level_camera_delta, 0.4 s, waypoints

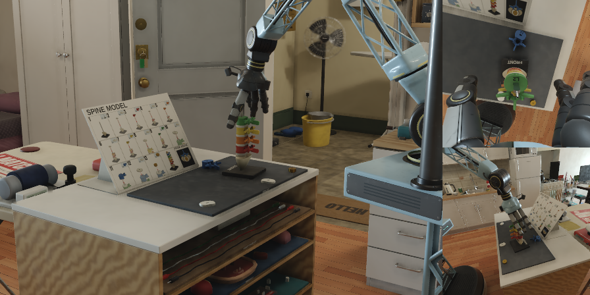R 75 426 2184, -21 97 14, 45 -2 89, 152, tips 0 -92 176, 30 125 157, 0 90 178, -30 124 157. Base. Camera 638, 0 24 97, 100 0 0

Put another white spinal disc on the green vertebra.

R478485478508480497500t500504500i500500500m500497500r500500500 B500500500
